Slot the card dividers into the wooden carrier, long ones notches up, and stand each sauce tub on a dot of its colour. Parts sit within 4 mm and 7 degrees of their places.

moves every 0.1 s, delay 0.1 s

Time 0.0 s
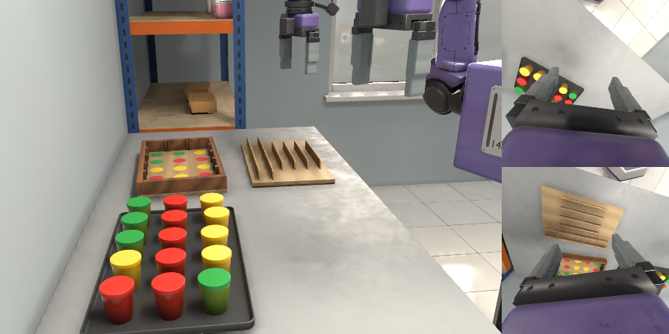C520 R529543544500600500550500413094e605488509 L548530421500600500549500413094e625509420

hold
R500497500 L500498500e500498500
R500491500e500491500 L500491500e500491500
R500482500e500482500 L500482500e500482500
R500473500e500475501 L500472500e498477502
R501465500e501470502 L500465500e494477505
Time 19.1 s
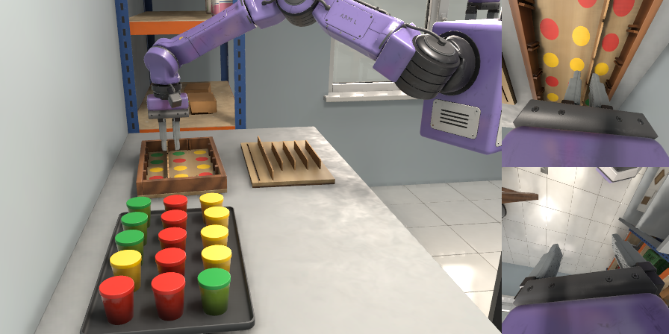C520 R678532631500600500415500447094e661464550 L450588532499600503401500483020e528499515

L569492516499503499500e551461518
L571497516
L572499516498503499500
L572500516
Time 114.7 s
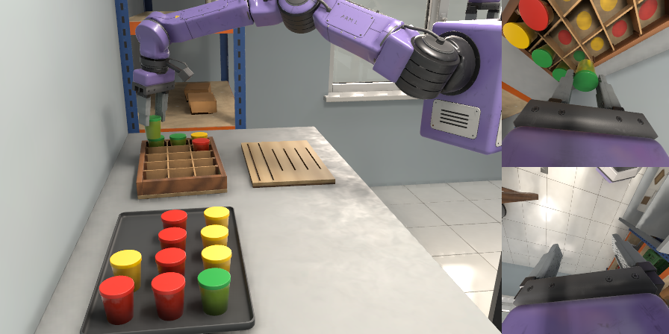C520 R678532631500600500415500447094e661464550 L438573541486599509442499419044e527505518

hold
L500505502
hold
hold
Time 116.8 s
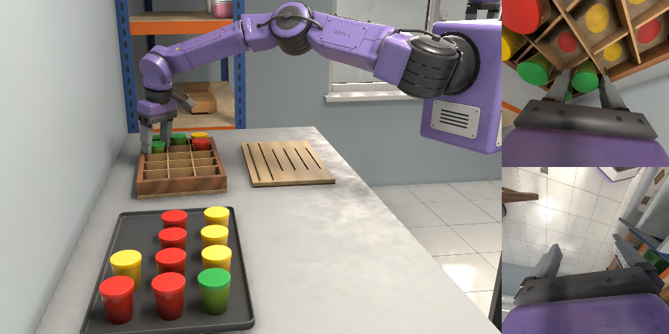C520 R678532631500600500415500447094e661464550 L438592545486599510443500418056e524516520

L505465485
L509463468499500499500
L514471450499500498500
L517481437498500497500
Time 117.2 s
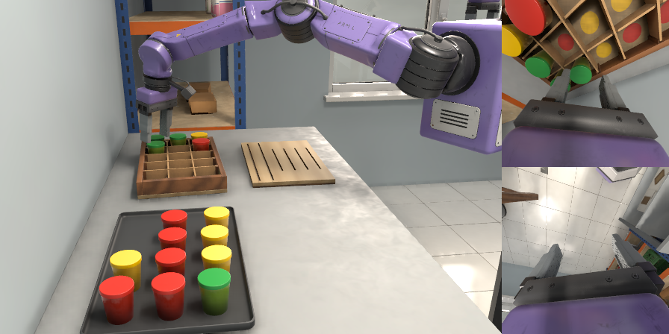C520 R678532631500600500415500447094e661464550 L439582540486599509443500418056e526509520

L519491430498500497500
L519497427498500497500e507471485
L520500426498500497500
L520500425497500497500
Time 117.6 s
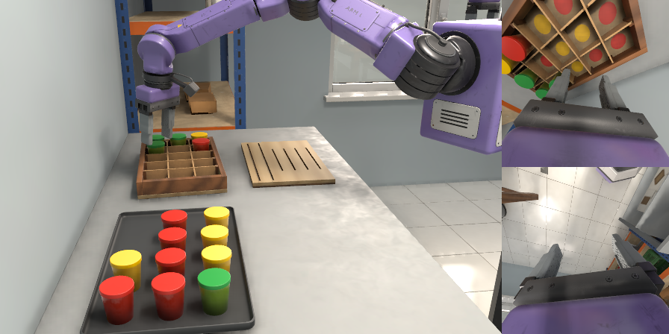C520 R678532631500600500415500447094e661464550 L444579519489599508443500418056e529497516

L520500425497500497500
L520500425497500496500e499485478
L520501425e497487477
L520500426498500496500e496490476
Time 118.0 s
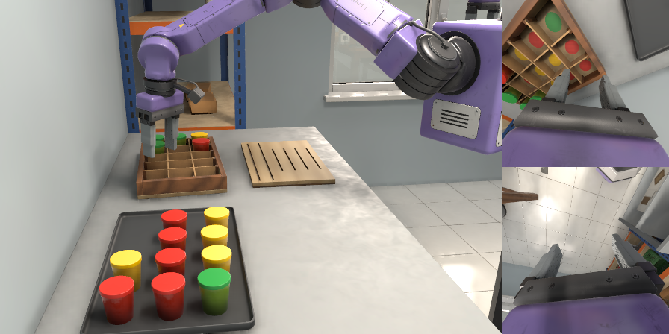C520 R679532631500600500415500447094e661464550 L450579496492600505442500418056e530491510

L520500426498500497500e495491475
L520500426497500497500
L520500426497500497500
L520501426497500497500
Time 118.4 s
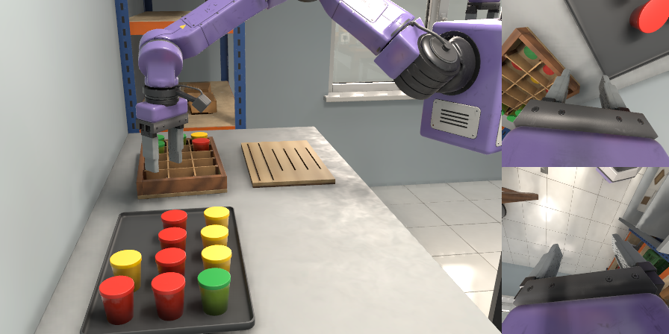C520 R678532631500600500415500447094e661464550 L456579473495600504442500418056e529488502

L519501429498500497500
L518503433498500497500e492502471
L516506442e491505476
L513510454498500498500e491508481
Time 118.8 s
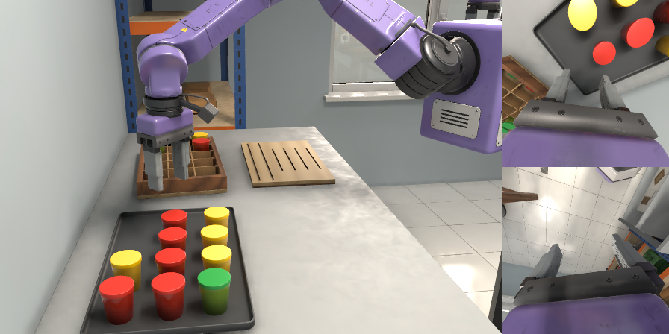C520 R678532631500600500415500447094e661464550 L461579454498600502442500418056e527487492

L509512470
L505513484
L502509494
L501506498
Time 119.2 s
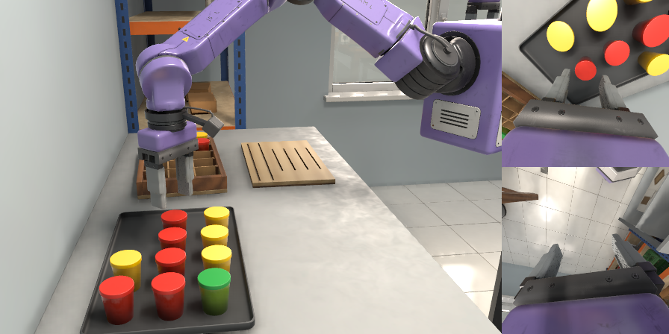C520 R678532631500600500415500447094e661464550 L465583442500600500442500418056e524489487

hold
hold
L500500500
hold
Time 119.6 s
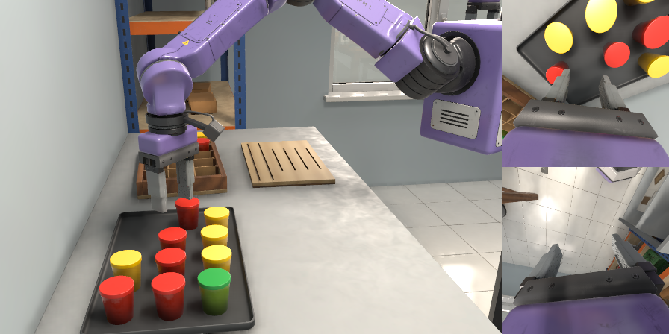C520 R678532631500600500415500447094e661464550 L465584442500600500442500418056e524489487

L500500502
L503500510
L505500520
L508499528
L509499530
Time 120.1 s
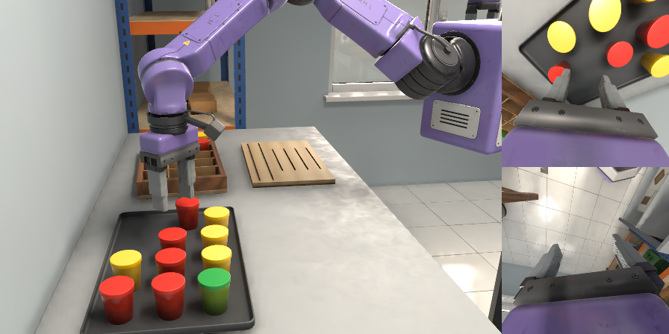C520 R678531631500600500415500447094e661464550 L465584444500600500442500418056e524489488

L508499526500500499500
L506500519
L503500512
hold
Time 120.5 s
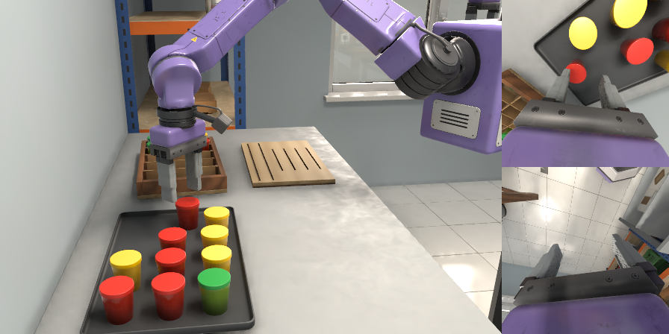C520 R679532631500600500415500447094e661464550 L468584452500600500442500418056e527486493

hold
hold
hold
L501499504500501500500
L502500507500501501500
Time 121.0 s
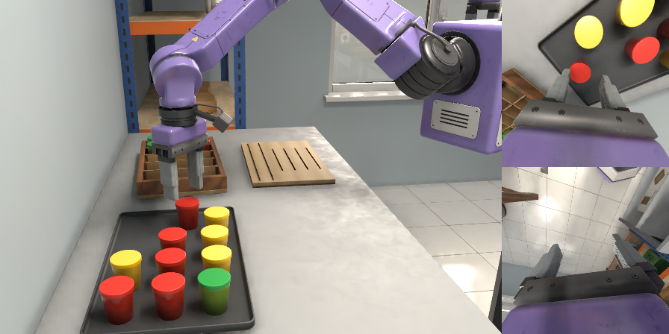C520 R678532631500600500415500447094e661464550 L468584454501600500442500418056e528486494

L503500509
L503500508
hold
L501499503
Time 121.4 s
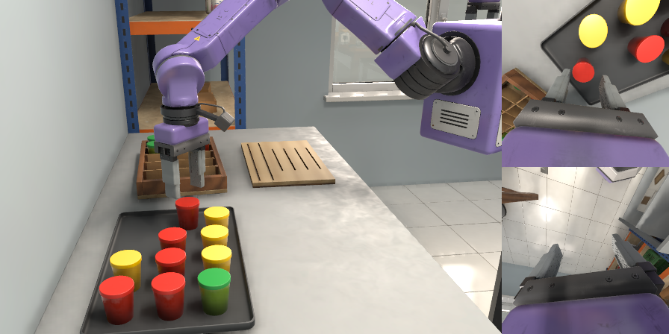C520 R678532631500600500415500447094e661464550 L469584456500600500442500419056e529485496

hold
hold
hold
L501508500
L501517500e493509501
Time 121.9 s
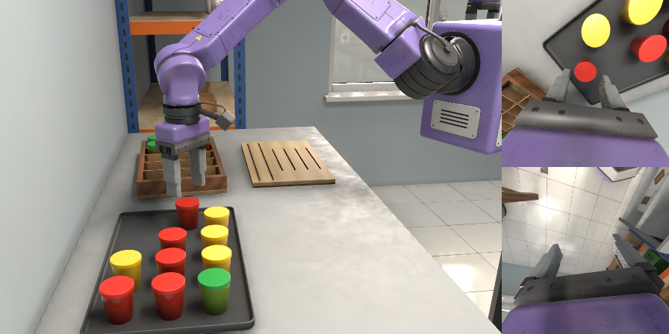C520 R678532631500600500415500447094e661464550 L469584457500600500442500419056e529485496

L501524500
L500525500
L500521500
L500515500
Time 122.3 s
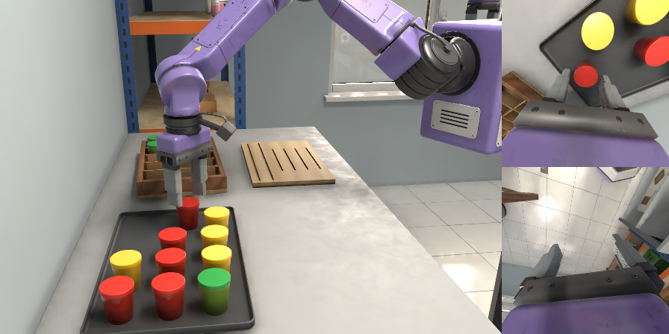C520 R678532631500600500415500447094e661464550 L469590457500600500442500419056e527488496

hold
hold
hold
L500501500500500499486
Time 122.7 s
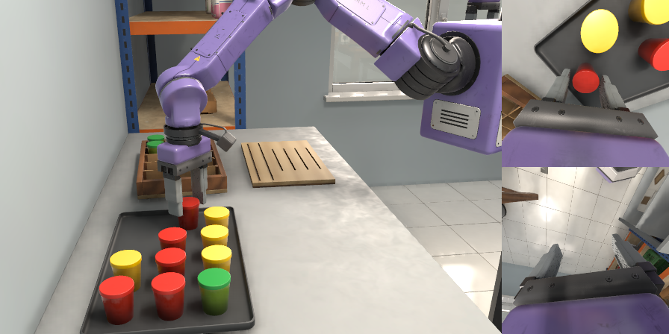C520 R678532631500600500415500447094e661464550 L469593457500600500442500419056e525490495

hold
L500500500
hold
hold
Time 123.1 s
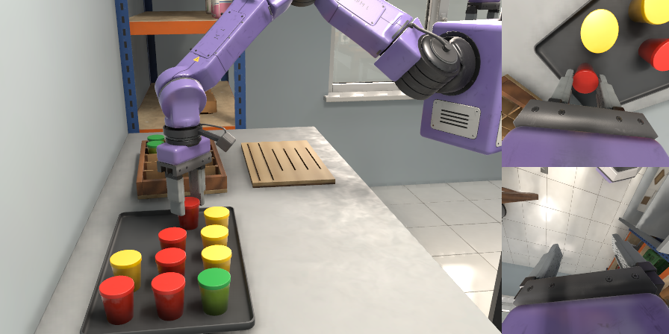C520 R679532631500600500415500447094e661464550 L469594457501600500442500419044e525490495

hold
L500487500
L500472501
L499453503
L499441509e523477511
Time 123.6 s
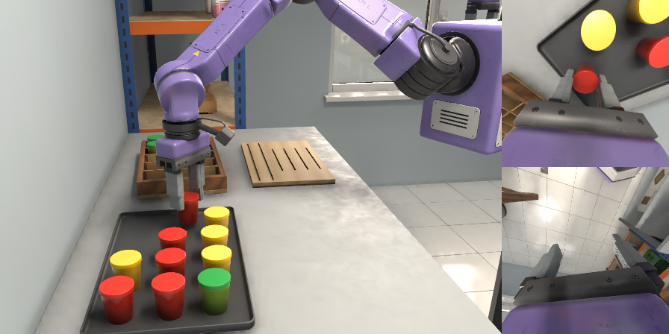C520 R678532631500600500415500447094e661464550 L469591457501600500442500419044e526488496

L496445528e524481519
L492458548e522488527
L488476565e517496531
L486489574500500500500e513503532
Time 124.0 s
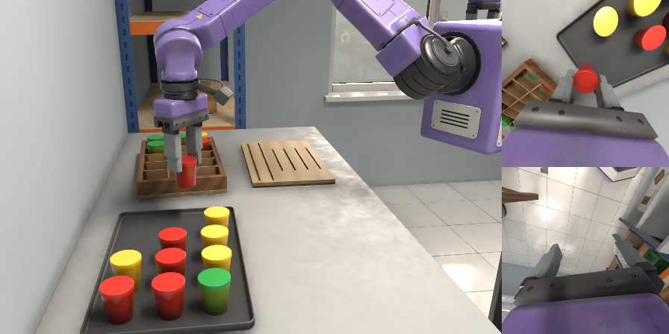C520 R679532631500600500415500447094e661464550 L468574465500600500442500419044e533482500

L486496577e510507531
L487499578e508510529
L487500579e506512527
L487500579e504514525
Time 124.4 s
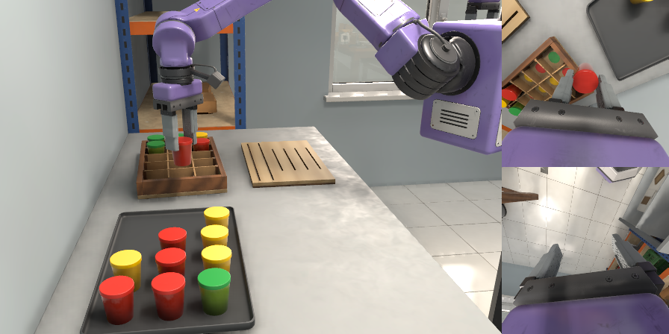C520 R678532631500600500415500447094e661464550 L463572489500600499442500419044e537484510

L486500579e502516523
L486500579e500519521
L486500579e497521519
L487500578e494524517
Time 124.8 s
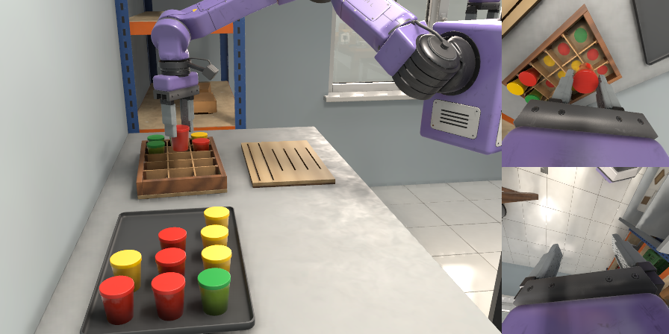C520 R678532631500600500415500447094e661464550 L459572513500600499442500419044e538489518

L487501577501499500500
L487502573
L489506564
L491509551
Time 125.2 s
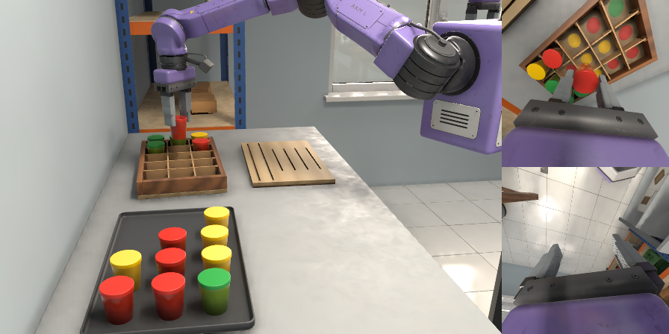C520 R679532631500600500415500447094e661464550 L455572537501600500442500418044e535496523

L494512533
L497513518
L498510507
hold
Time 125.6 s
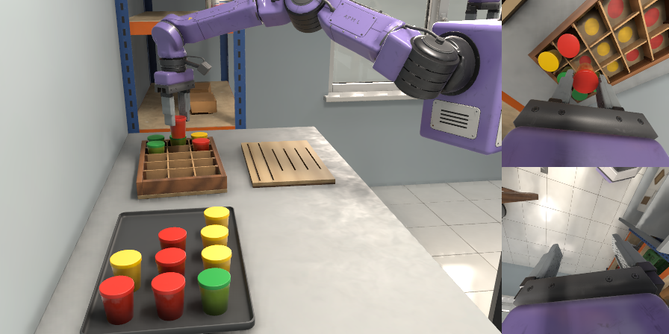C520 R678532631500600500415500447094e661464550 L453575547501600500442500418044e532504524

hold
hold
hold
L500509499
L500519499
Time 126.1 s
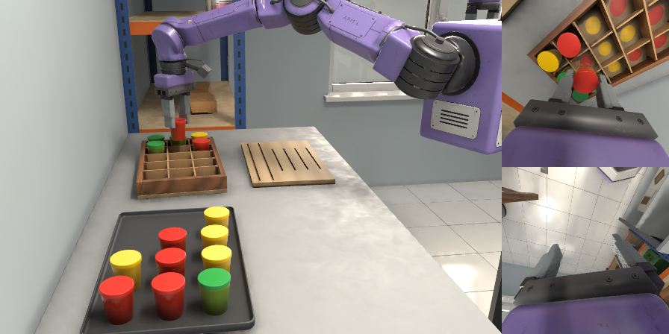C520 R678532631500600500415500447094e661464550 L453577548500600500442500418044e531505524

L500530499
L500536500499500501500
L500534500e498517507
L500529500e498517507
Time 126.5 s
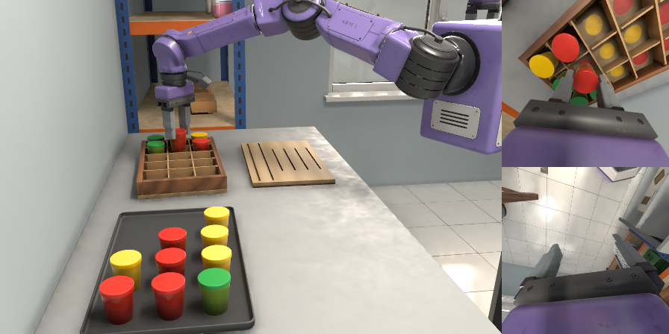C520 R678532631500600500415500447094e661464550 L453586548500600500443500418044e530508525

L500519500
L500512500500500500512
hold
hold
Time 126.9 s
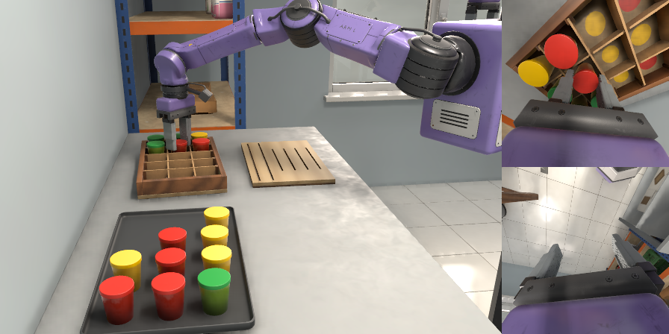C520 R678532631500600500415500447094e661464550 L453592548500600499442499418055e530513526

hold
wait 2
L500487500
L501475497
L505464485
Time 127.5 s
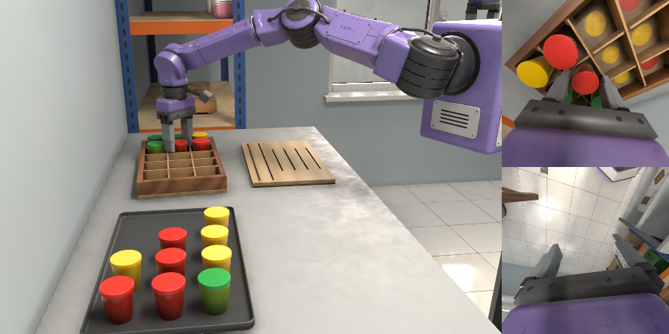C520 R678532631500600500415500447094e661464550 L453592548500600499442499418056e530513526

L510463469
L516471451e519458495
L520481439e520460494
L522491430e518464492
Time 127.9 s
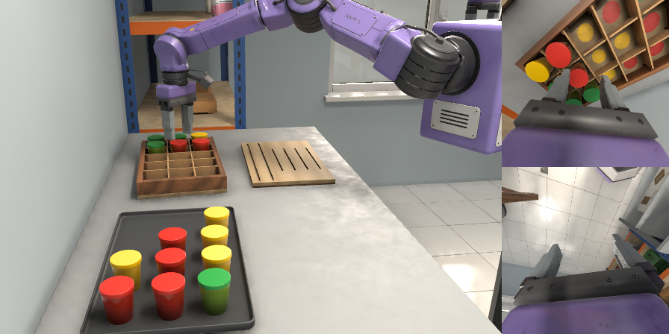C520 R679532631500600500415500447094e661464550 L455581541500600500442499418056e534503525

L522496427e514468489
L523499426e510472487
L523500426e508476485
L524500426e505478483
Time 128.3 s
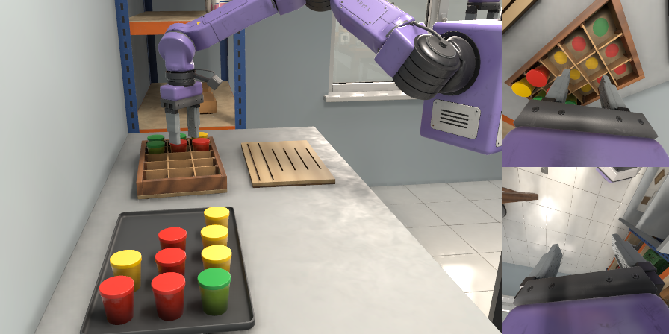C520 R678532631500600500415500447094e661464550 L460579522500600500442500418056e539492522

L524500426e503481481
L524500426e500482479
L523500426e498485477
L523500427e496486475
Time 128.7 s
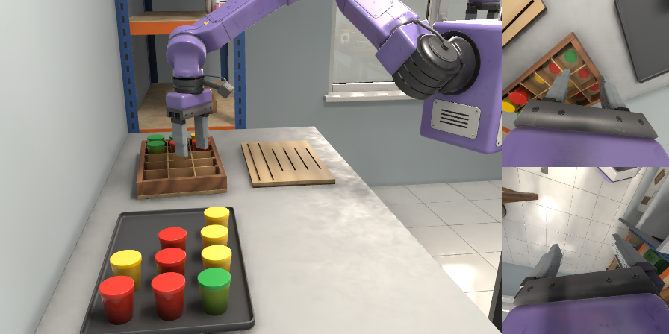C520 R679532631500600500415500447094e661464550 L467579499500600500442500418056e540485516

L523500427e495488473
L523500427e493490471
L523500427e492492470
L522501429e491494469
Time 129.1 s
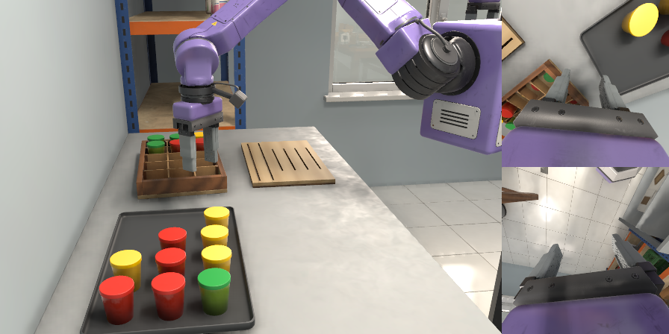C520 R678532631500600500415500447094e661464550 L475579474500600500442500418056e538481508

L522503433500501500500e490496469
L518506443
L515510454
L510513470
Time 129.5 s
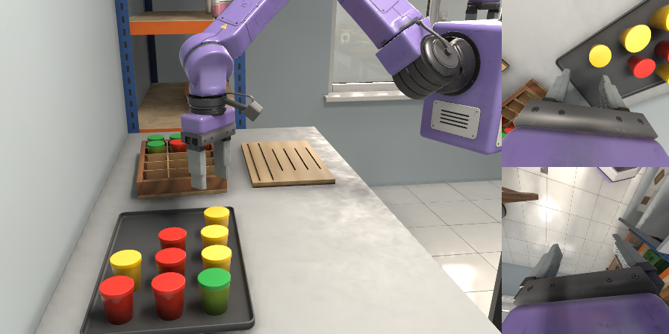C520 R679532631500600500415500447094e661464550 L481580453500600500442500419056e536479498

L505513484
L502510494
hold
hold
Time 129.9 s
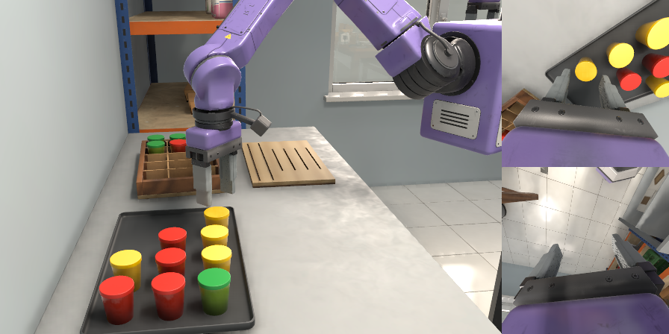C520 R678532631500600500415500447094e661464550 L484584446500600500442500419056e533480494

hold
hold
L500508499
L500516499500499499500
L500523499
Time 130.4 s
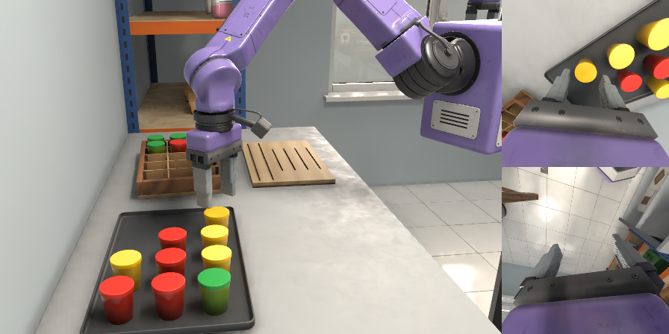C520 R679532631500600500415500447094e661464550 L484585445500600500442500419056e533481493

L500524499
L500520500
L500515500
hold
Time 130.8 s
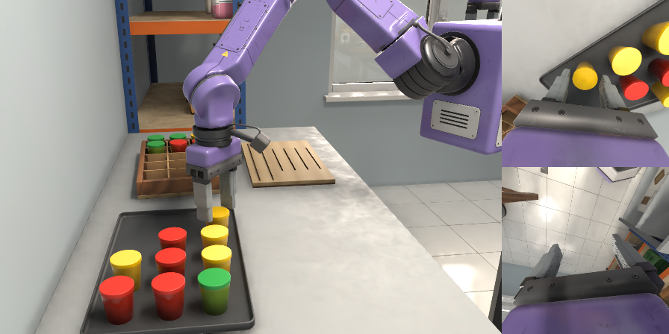C520 R678532631500600500415500447094e661464550 L484591445501600500442500418056e529484491

hold
hold
L500501500500500500486
hold
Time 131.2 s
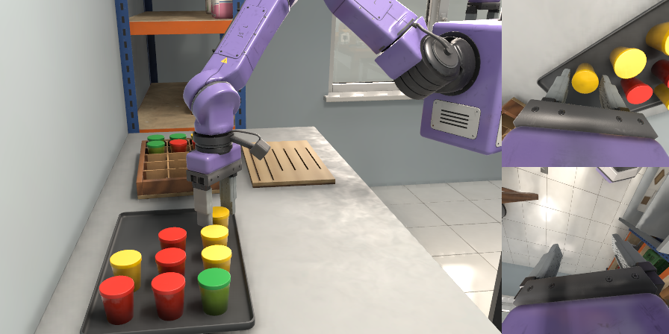C520 R678532631500600500415500447094e661464550 L484594445501600500442500418056e528484491

hold
hold
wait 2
L500487500
L500473501e511490509
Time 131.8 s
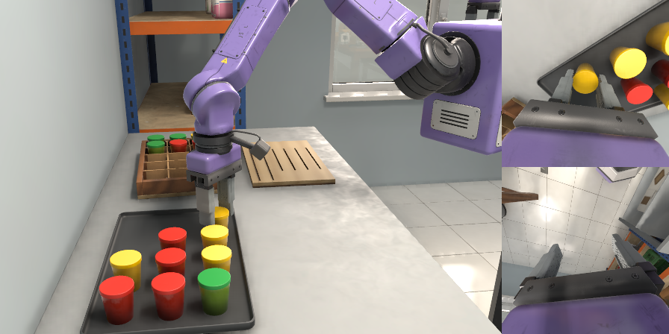C520 R679532631500600500415500447094e661464550 L484594445501600500442500418044e528484491

L499453503e520483515
L499441509e526479519
L497445527e528481526
L493458547e528486532
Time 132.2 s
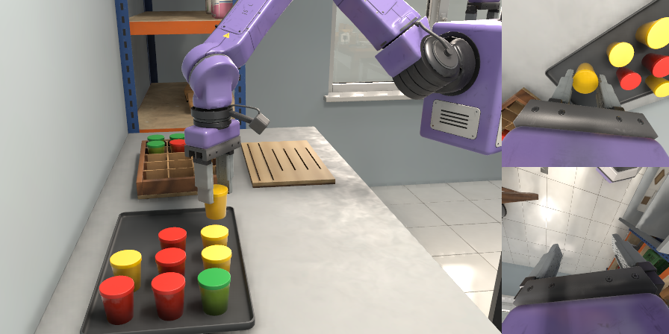C520 R678532631500600500415500447094e661464550 L483580447500600500442500418044e533480494

L490476564e525494537
L488488573e522499538
L488496577e519503536
L488498578e517505534
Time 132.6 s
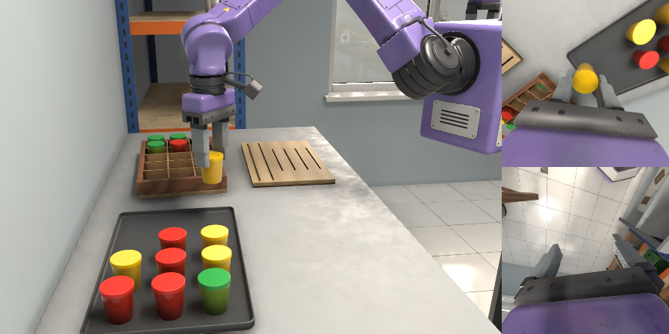C520 R679532631500600500415500447094e661464550 L481572462500600499442500418044e541477505

L488500579e516507532
L488500579e514509530
L488501579e512511527
L488501579e510512525
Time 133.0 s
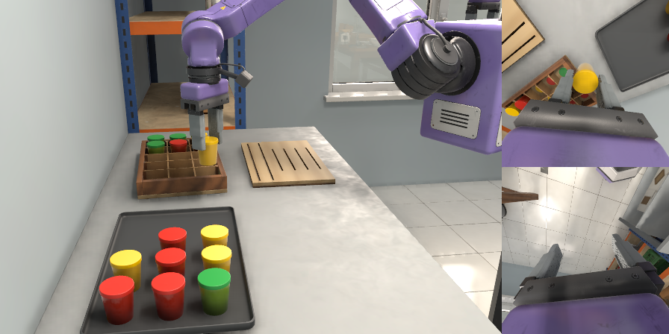C520 R679532631500600500415500447094e661464550 L477572489501600499442500418044e546479515

L488500579e508513523
L488500579e505515522
L489501577
L489502574
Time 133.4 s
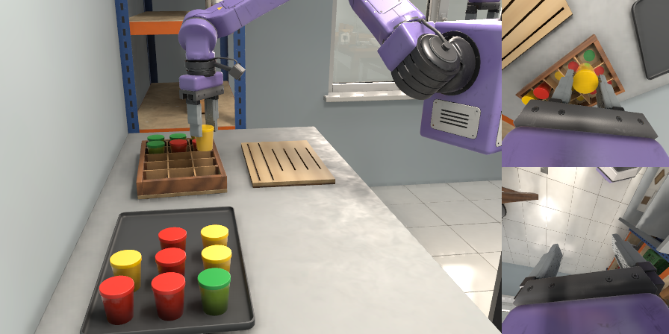C520 R678532631500600500415500447094e661464550 L473572513501600499442500418044e549483523

L490506564
L492509552
L495513533
L497513518
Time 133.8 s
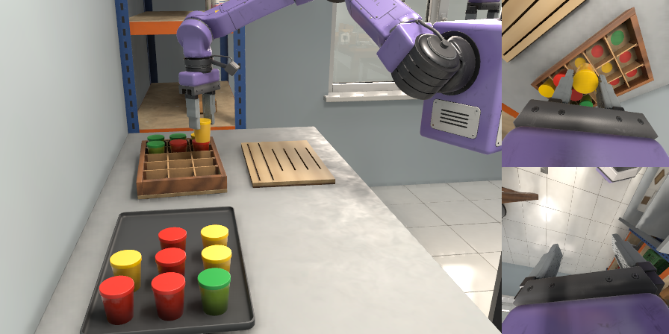C520 R678532631500600500415500447094e661464550 L470573531501600499442500418044e548489528

L499510507
hold
hold
hold
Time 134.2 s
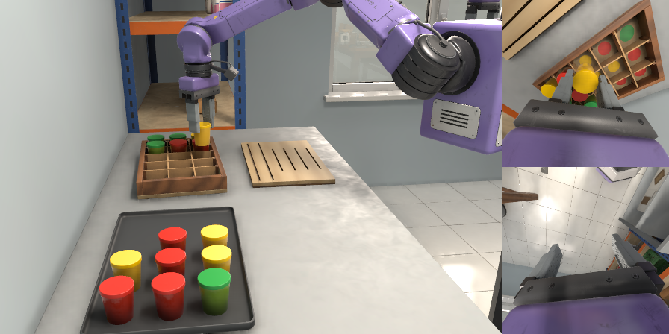C520 R678532631500600500415500447094e661464550 L469577536501600500442500418044e547491529

hold
L501509499500499501500e501506505
L501519499
L501530499
L500535500
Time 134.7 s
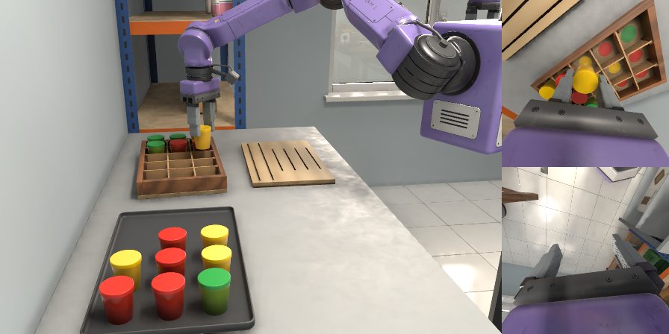C520 R679532631500600500415500447094e661464550 L470580535500600500443500418044e547492530

L500534500
L500529500
L500519500
L501512500500500500512
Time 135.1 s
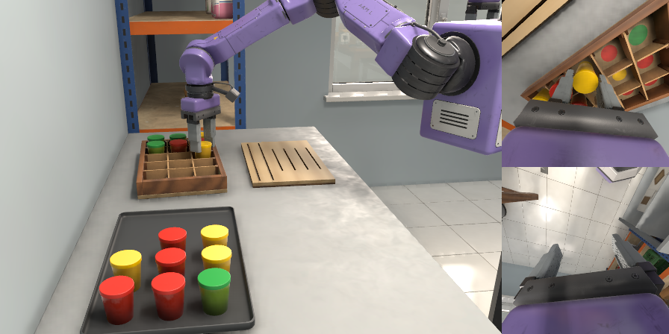C520 R678532631500600500415500447094e661464550 L470590535500600500443500418044e545497531

hold
hold
hold
hold
hold
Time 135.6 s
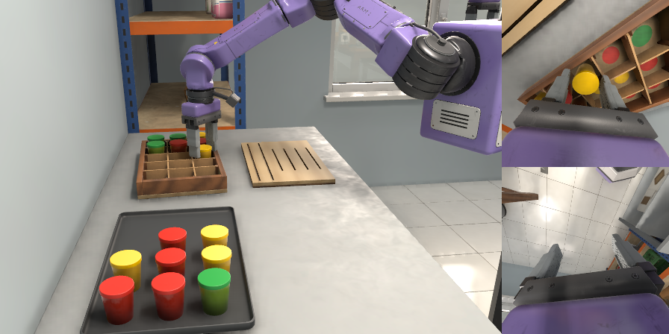C520 R678532631500600500415500447094e661464550 L470592535500600500443500418056e544498531

L500487500
L499475497e507489498
L498463485501501501500e508481493
L496459469
L494466451501500502500
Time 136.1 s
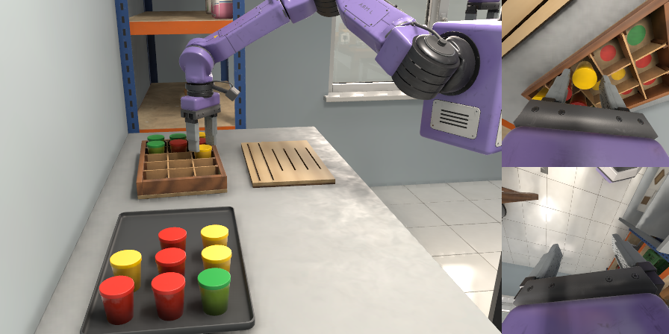C520 R678532631500600500415500447094e661464550 L469587535500600500443500418056e545495531

L492476437501500502500
L491486429501500502500e490483475
L490491425501500502500e486486473
L490493424501500502500e483489472
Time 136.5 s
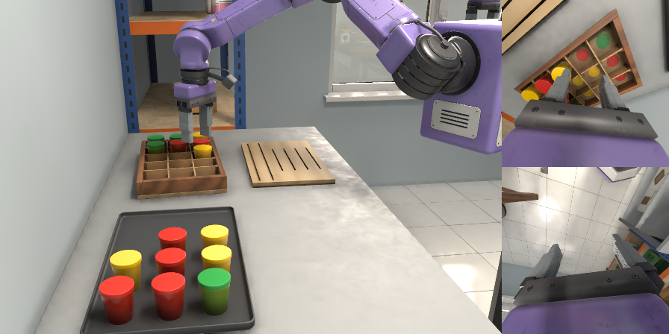C520 R679532631500600500415500447094e661464550 L467578518498600501443500418056e545488524

L490494424501500502500e482490469
L491496424502500502500e480493467
L491497424502500503500
L491498424
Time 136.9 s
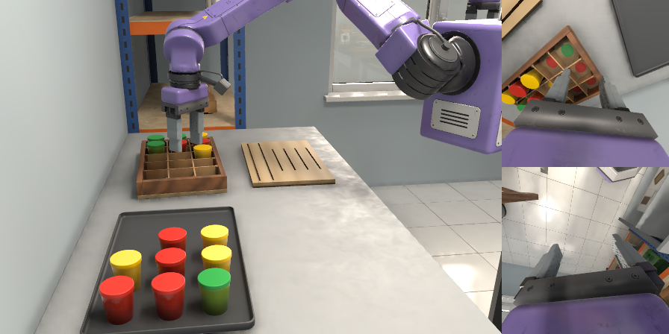C520 R679532631500600500415500447094e661464550 L464576495496600503443500418056e539485515

L490499424501500503500
L490500424501500503500
L490501423e478505456
L490502423501500503500e479508455
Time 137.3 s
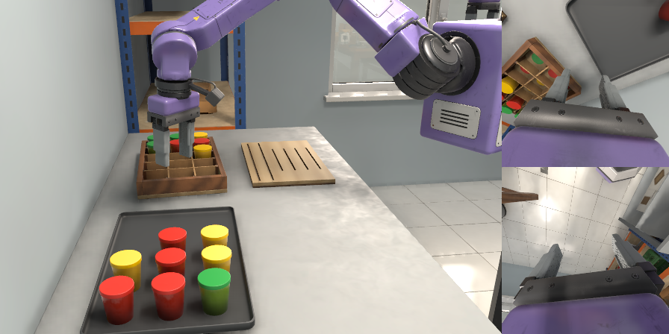C520 R678532631500600500415500447094e661464550 L461575474493600505442500418056e532484502

L490502424e480511453
L490503424501500503500e481514451
L491504424501500503500
L491505424502500503500
